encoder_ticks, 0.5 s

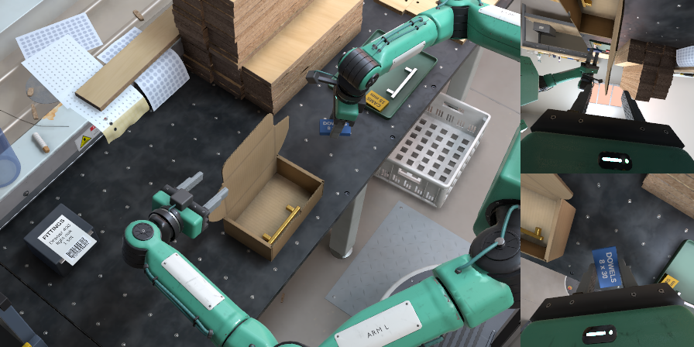R joints 60 31 -68 112 61 -96 46, 528 -71 970, 16 9 -98, 45 -89 -1, 41. L joints 63 51 -59 70 145 -84 95, 648 289 1103, -11 -96 -26, 99 -11 0, 56. Torso joints 701. Base. Camera 168 876 2308, 28 -46 -84, -87 -50 -2
2732,2399,1269,3328,2737,956,2571,41,2764,2631,1371,2845,3703,1097,3124,56,701,0,0,2048

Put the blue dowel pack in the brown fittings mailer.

2742,2194,1259,3195,2661,881,2838,39,2764,2631,1371,2846,3703,1098,3125,56,701,0,0,2048
